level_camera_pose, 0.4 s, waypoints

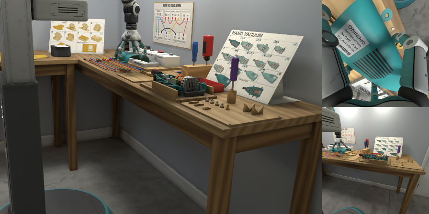R -154 237 1829, 0 100 0, -50 0 87, 158, tips 0 -119 127, 66 -20 147, 54 78 144, -61 76 144, -67 -23 147. Base. Camera 1179, 1 27 96, 100 -4 0
R461559707500600500450500587158t500500500i500500500m500500500r500500500l500500500 B500500500

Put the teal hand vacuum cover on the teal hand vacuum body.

R476556684500600500450500587158i484500500m489497503r518499504l519507500
